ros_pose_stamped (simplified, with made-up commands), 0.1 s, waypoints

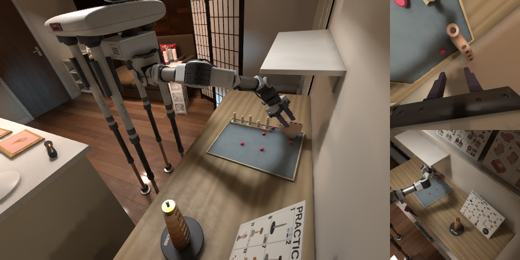R 853 289 129, 64 8 -76, 18 95 25, 44. Base. Camera 1012 -512 680, -57 56 -60, 76 63 -14
pose: {position: {x: 0.8526, y: 0.2893, z: 0.1291}, orientation: {x: 0.126, y: 0.931, z: 0.089, w: 0.331}}
gripper: {position: 0.0436}
base: {forward: 0.0000, left: 0.0000, turn_left: 0.000}

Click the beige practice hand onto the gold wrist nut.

pose: {position: {x: 0.8593, y: 0.3300, z: 0.1285}, orientation: {x: -0.022, y: 0.931, z: 0.040, w: 0.362}}
base: {forward: 0.0007, left: 0.0001, turn_left: 0.000}
